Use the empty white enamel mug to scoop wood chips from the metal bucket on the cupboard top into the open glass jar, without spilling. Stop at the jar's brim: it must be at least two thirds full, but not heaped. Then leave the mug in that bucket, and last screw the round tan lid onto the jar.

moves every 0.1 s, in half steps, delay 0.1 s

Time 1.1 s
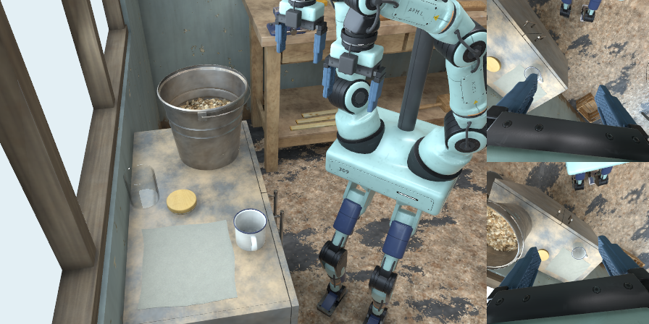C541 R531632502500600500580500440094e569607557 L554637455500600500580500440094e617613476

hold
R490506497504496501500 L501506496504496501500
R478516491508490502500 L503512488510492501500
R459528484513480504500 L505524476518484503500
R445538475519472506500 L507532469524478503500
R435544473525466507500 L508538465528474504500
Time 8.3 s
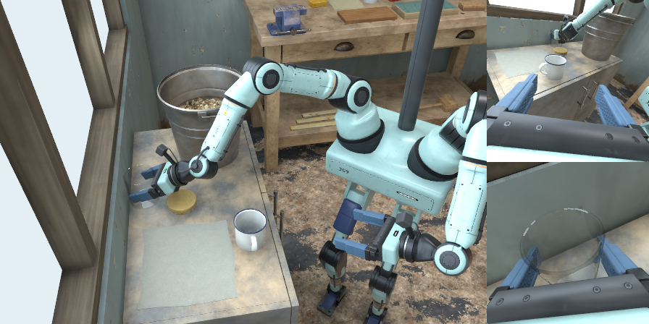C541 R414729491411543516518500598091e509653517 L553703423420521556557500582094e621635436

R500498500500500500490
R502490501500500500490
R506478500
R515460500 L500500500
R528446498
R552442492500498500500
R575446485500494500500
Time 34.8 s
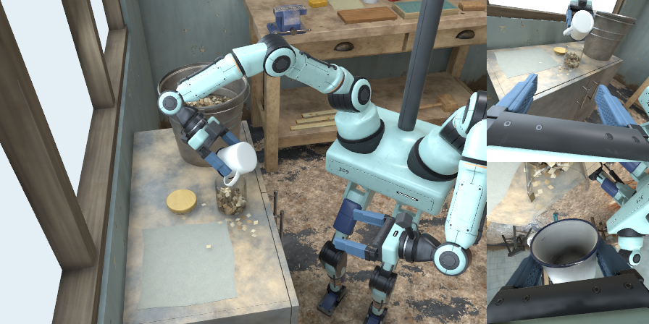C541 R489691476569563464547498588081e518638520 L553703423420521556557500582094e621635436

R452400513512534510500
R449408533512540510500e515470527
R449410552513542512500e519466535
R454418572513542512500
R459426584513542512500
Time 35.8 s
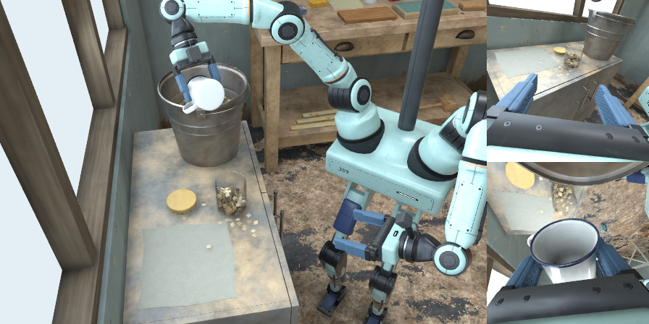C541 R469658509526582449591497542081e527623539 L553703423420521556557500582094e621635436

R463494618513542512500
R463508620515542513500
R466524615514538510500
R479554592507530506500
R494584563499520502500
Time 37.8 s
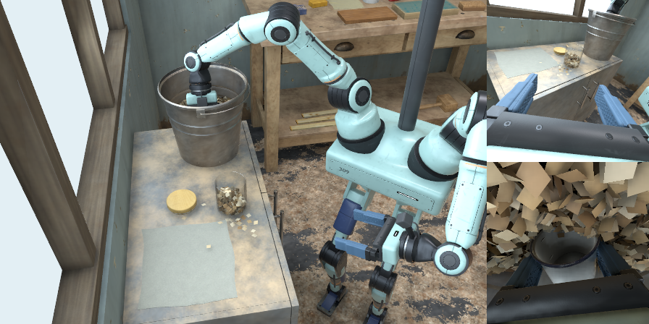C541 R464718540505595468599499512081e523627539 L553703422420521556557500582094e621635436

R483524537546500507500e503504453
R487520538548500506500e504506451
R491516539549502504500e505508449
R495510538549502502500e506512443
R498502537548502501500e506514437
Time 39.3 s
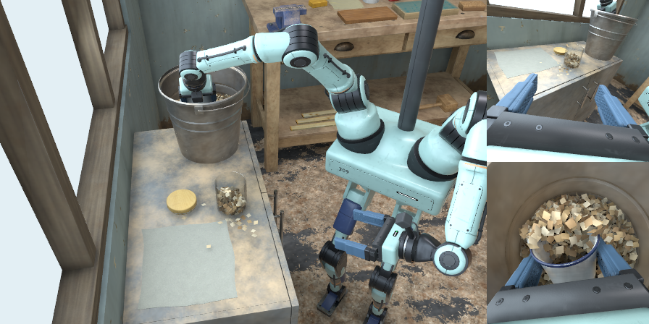C541 R460694556498584555600497508081e532629510 L553703422420521556557500582094e621635436

R515444500464490508500
R516456494460490509500e545444580
R515464490458490508500
R514468487458490507500
R514472489463490506500
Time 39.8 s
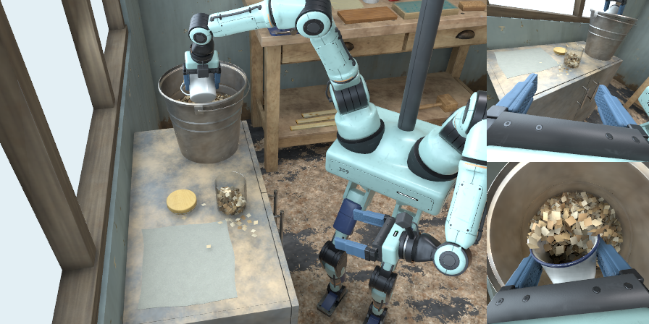C541 R463682555489595529599507514081e542616526 L553703423420521556557500582094e621635436

R509474492471492506500
R492478493482496503500
R478484496
R504502501e500500492
R536514504e528494456
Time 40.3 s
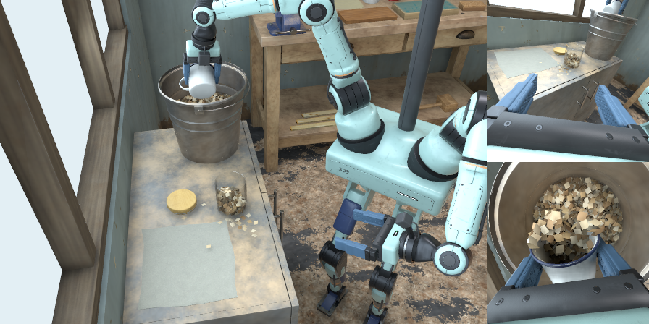C541 R463677554486598511598512517081e545613537 L553703423420521556557500582094e621635436

R523506500
R479488494
R477492500
R519508508e514498473
R534510504
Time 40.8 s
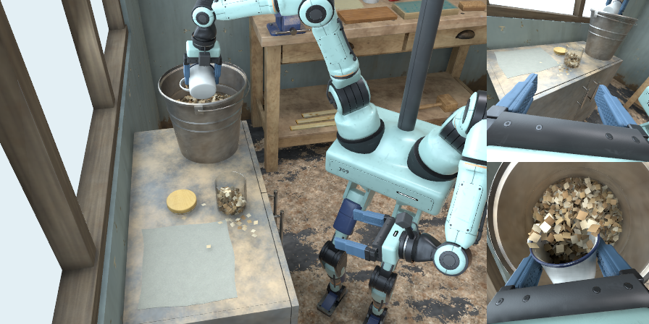C541 R464678554486598511598512517081e545613536 L553703423420521556557500582094e621635436

R509496496
R482490497
hold
hold
hold
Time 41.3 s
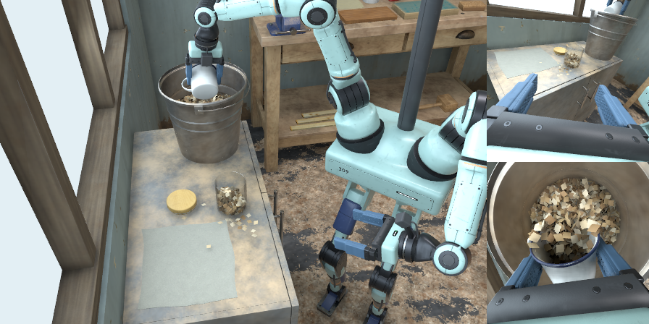C541 R465678554486598511598512517081e546613533 L553703423420521556557500582094e621635436

hold
hold
hold
hold
hold
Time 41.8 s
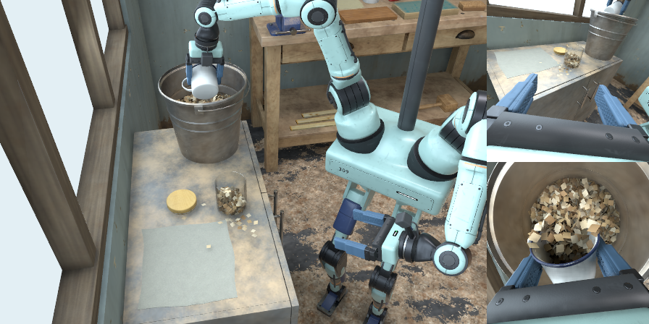C541 R465678554486598511598512517081e547613533 L553703423420521556557500582094e621635436

R501488498508500500500
R499476498518498501500
R498462499531496501500
R496452501538496499500
R495446503542496498500
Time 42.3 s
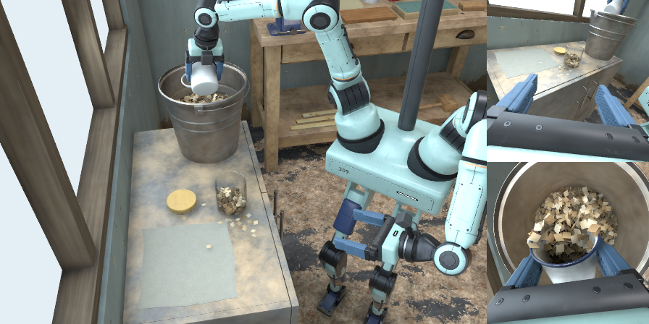C541 R465673554485596524597510520081e547613528 L553703423420521556557500582094e621635436

R496444501544498498500
R497444495544496500500
R500444485544494500500
R511446462539488501500
R521452437531484501500
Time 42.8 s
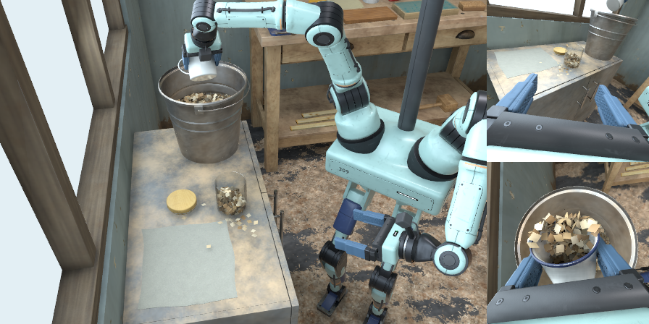C541 R465659552483581557596501527081e549618512 L553703423420521556557500582094e621635436

R532464412520482504500
R540478399510480503500e567508451
R542492392506478502500
R542498392504478501500
R542508392506478502500
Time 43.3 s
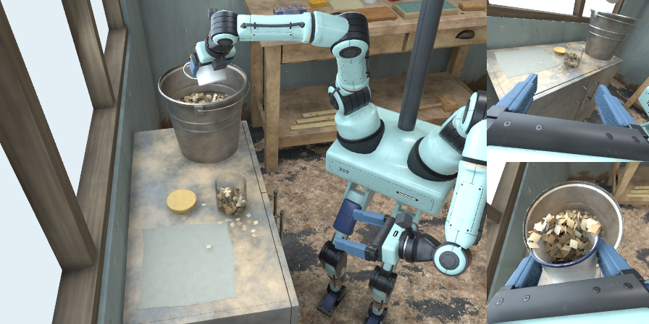C541 R473654529472574561591500542081e564620500 L553703423420521556557500582094e621635436

R540518393506478502500
R539536397506478502500
R538548401506480502500e553526461
R536558406506480502500e551530461
R533564408506480502500e547532462
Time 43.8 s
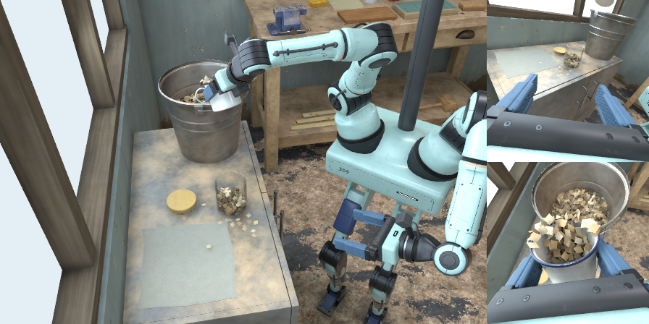C541 R482663505460570559582499557081e577625492 L553703423420521556557500582094e621635436

R532570412504480501500e543532467
R532574413504480501500e539534466
R530574419506482502500e537538467
R529572421506482502500e535540466
R528570425507482504500
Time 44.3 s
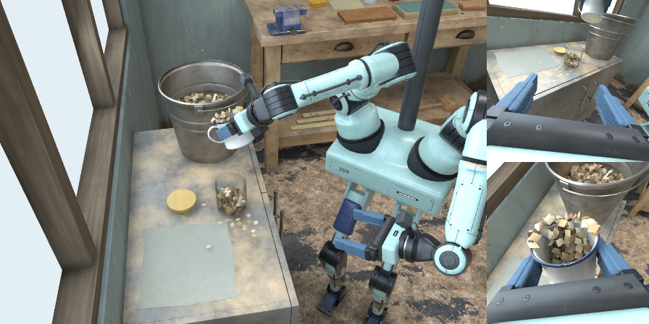C541 R489678488451567556573497568081e585631486 L553703423420521556557501582094e621635436

R526568426505482504500
R524568434501484496500
R520566445493488488500
R514554467485494479500
R508540486479498471500
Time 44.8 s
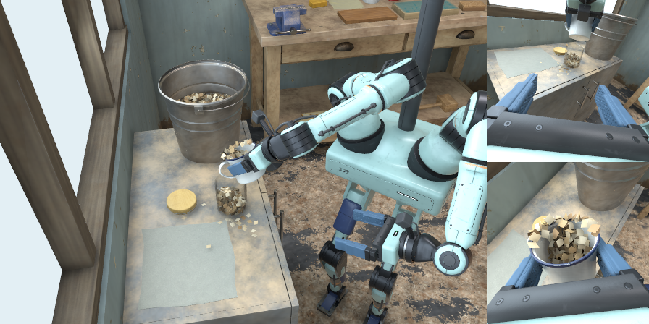C541 R495695472448570548564495577081e589638480 L553703423420521556557500582094e621635436

R504528499476500468500e452458530
R501524504477500466500e447458532
R501522504476500468500
R501522502478500469500
R501520498476500468500
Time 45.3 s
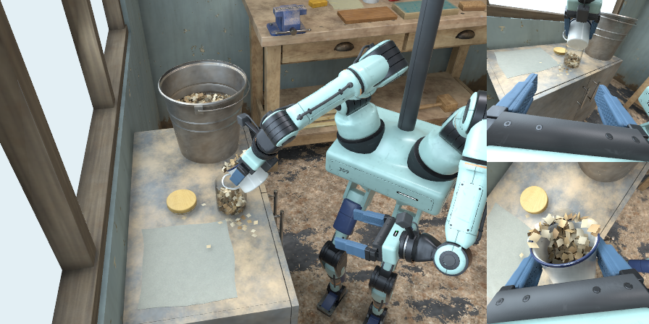C541 R495700472467587535563493578081e579631486 L553703423420521556557500582094e621635436

R500518500479500467500
R500514500477500466500
R499514502477500466500
R498510499476500468500e438488534
R498506501476502468500
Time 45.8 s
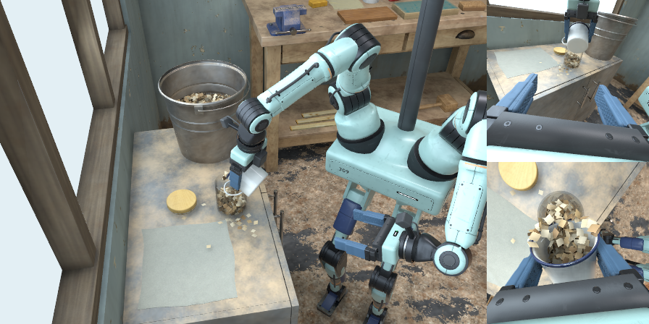C541 R495705472494598517560490579081e561624496 L553703423420521556557500582094e621635436

R497504503478500469500
R495500503478500469500
R495500503479500471500
R496498501481500473500
R498498501484500477500
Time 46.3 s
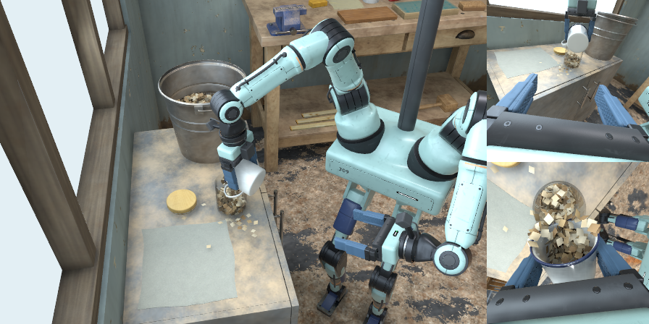C541 R494705473516599502558489581081e550624502 L553703423420521556557500582094e621635436

R498496501483500478500
R498496501483500478500
R497496503483502478500
R497496503485502479500
R497496503485500479500e468518503
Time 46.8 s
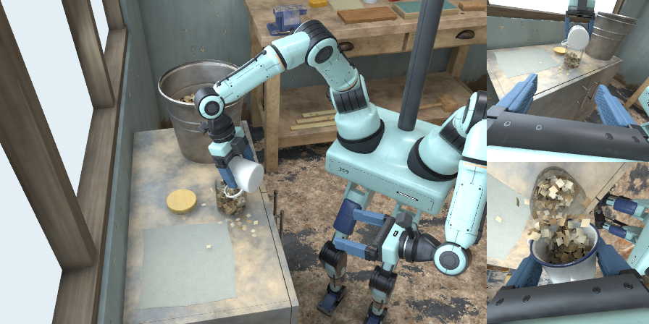C541 R494705473533594489556490582081e541626506 L553703423420521556557500582094e621635436

R497496503485500479500
R497496503483500478500
R495494503484500477500
R495494503484500477500
R494496505485500479500
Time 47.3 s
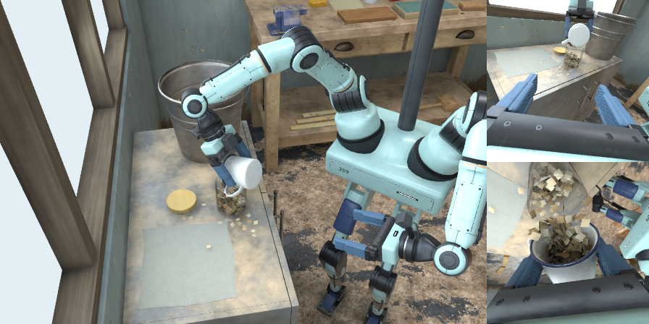C541 R493704474549584478554490583081e533630507 L553703423420521556557500582094e621635436

R494498505485500479500
R494496505485500479500
R493496504483500478500
R493498504483500478500
R492498506485500479500
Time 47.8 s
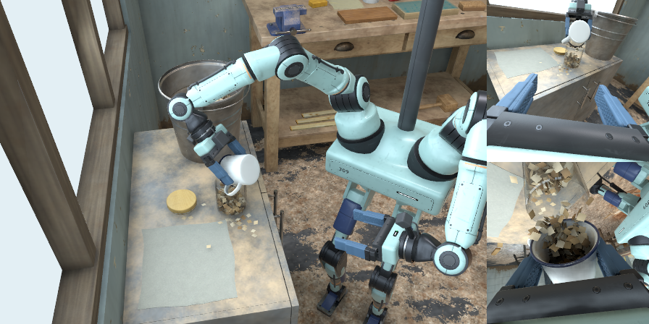C541 R491703475564570468552491585081e523638510 L553703423420521556557500582094e621635436

R494498505487500481500
R497498503490500485500e475522515
hold
hold
hold
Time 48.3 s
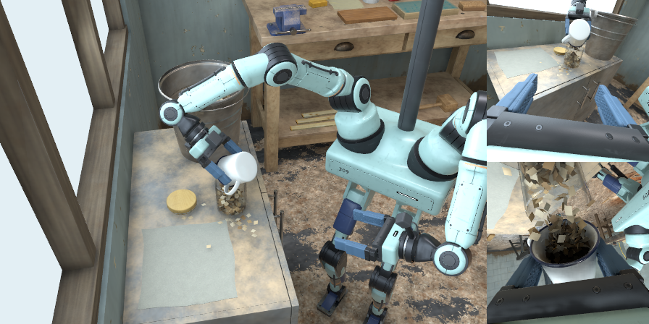C541 R490703476570561464551491585081e518643512 L553703423420521556557500582094e621635436

R500498500
hold
hold
hold
hold
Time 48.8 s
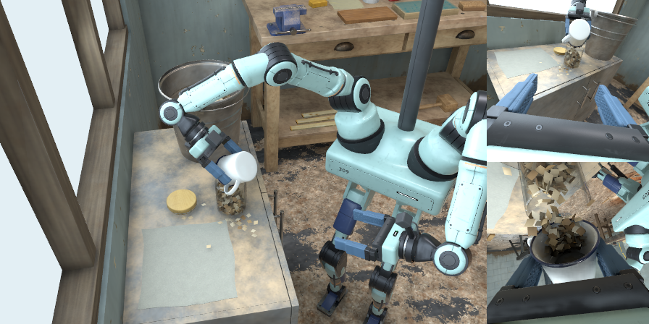C541 R490703476570561464551491585081e518642512 L553703423420521556557500582094e621635436

hold
hold
hold
hold
hold
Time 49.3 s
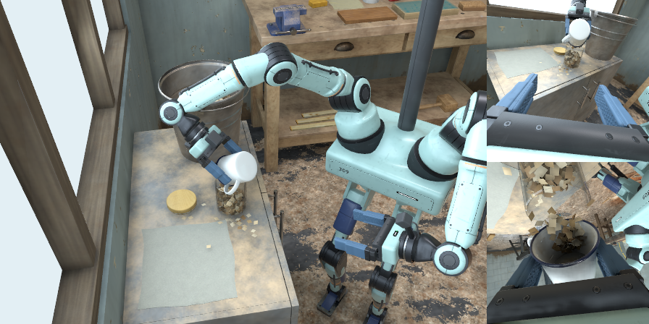C541 R490703476570561464551491585081e518642512 L553703423420521556557500582094e621635436

hold
hold
hold
hold
hold
